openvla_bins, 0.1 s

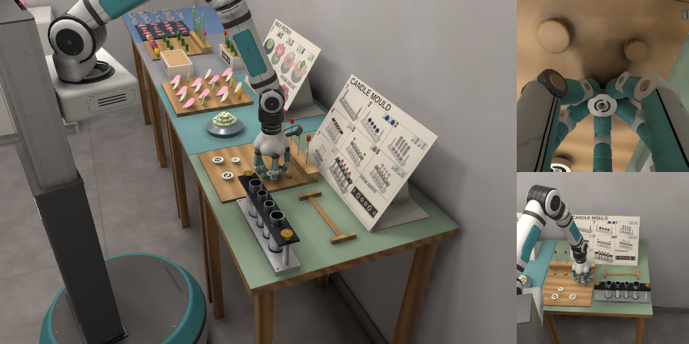R 39 4 1382, 1 83 56, -40 52 -76, 22, tips 0 -19 146, 17 -5 146, 12 15 146, -11 15 146, -19 -7 146. Camera 799, 0 -83 -56

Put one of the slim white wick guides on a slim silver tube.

128 122 120 129 121 123 11 128 128 128 128 128 128 128 128 128 128 128 128 128 128 128
